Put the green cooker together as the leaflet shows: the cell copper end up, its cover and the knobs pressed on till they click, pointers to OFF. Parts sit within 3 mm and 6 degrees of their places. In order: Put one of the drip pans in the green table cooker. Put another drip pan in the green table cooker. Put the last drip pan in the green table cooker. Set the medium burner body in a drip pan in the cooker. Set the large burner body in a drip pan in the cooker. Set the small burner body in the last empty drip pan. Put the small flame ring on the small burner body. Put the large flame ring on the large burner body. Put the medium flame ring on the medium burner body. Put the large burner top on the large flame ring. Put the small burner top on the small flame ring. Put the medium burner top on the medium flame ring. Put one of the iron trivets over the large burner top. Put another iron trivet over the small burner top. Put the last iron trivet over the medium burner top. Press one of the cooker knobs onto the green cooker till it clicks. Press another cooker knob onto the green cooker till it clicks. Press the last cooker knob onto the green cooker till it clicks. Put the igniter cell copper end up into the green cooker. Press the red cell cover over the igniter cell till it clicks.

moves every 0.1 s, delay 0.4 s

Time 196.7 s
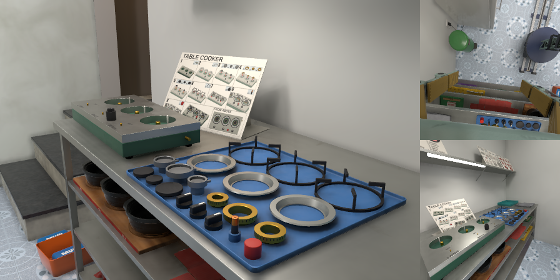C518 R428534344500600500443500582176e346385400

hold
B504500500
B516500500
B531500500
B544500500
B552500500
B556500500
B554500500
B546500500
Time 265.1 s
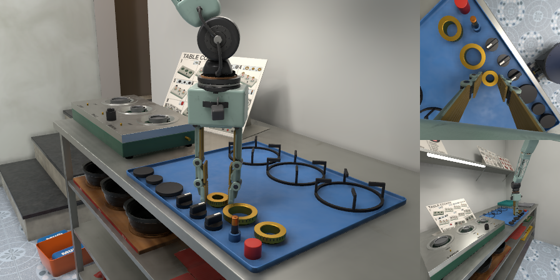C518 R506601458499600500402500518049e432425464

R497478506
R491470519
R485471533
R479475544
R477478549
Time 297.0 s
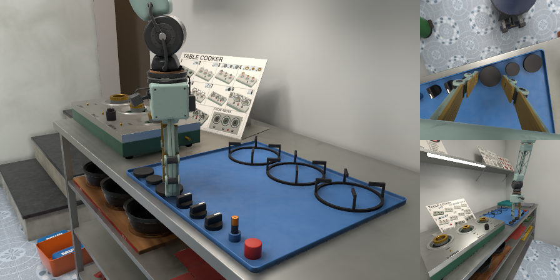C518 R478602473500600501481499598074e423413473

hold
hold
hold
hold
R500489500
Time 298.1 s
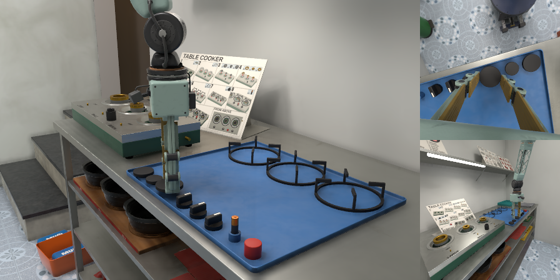C518 R477596474500600501481499598066e417407474

R480484552
R480488552
R480490553
R479492554
R479494554
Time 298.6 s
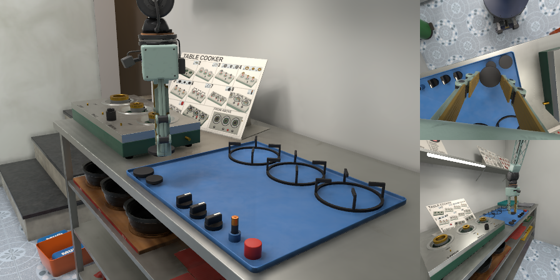C518 R470580494501600499482501598066e405395489

R479495554
R479496554
R479497554
R479497554502501501500
R480497554
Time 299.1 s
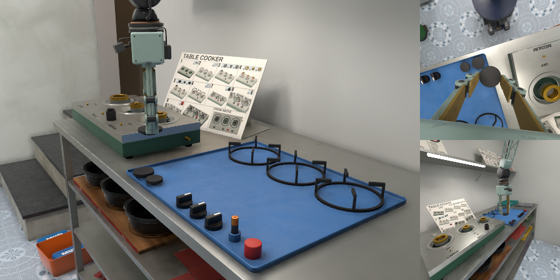C518 R459576522501600499482502598066e396391506

R480497554
R479497554
R479496554
R480496554
R480497554
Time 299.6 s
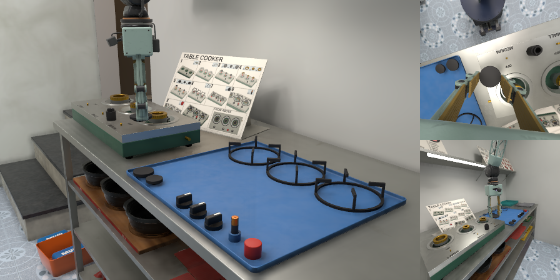C518 R448574550501600499483501599066e388391523

R479498554
R479497554
R480496554502501501500
R480496555
R480497554
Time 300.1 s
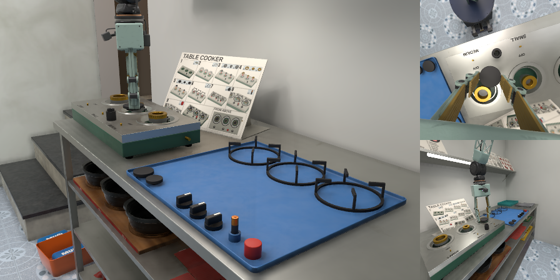C518 R438572575501600499483501599066e382391536

R480498554
R480498554
R479498555
R479498555
R480500553
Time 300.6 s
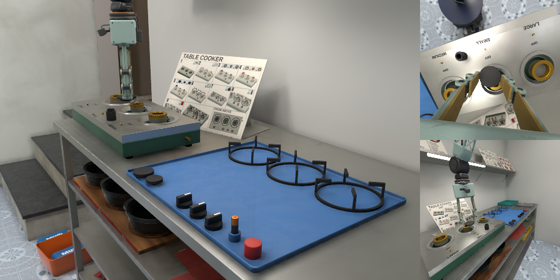C518 R426570605500600499484501599066e372396554

R482501548
R485504540
R491507527
R496510513
R499508503
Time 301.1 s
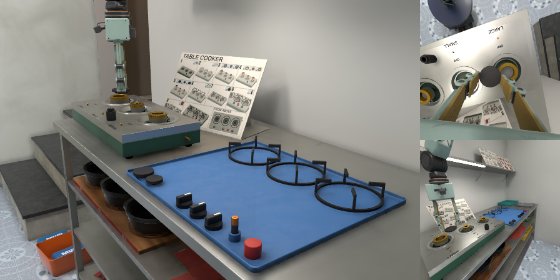C518 R415570633500600499484501599066e365402568

hold
hold
hold
hold
R500500500
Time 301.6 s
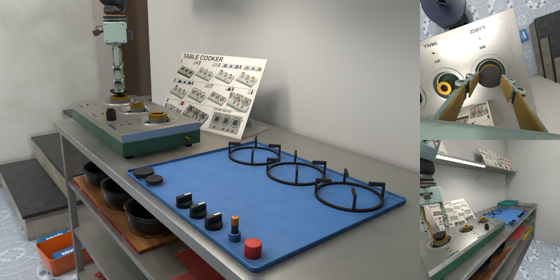C518 R412573642500600500484500599066e364406573

hold
R500500500
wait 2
R500504500
R500508500
R500510500
R500508500
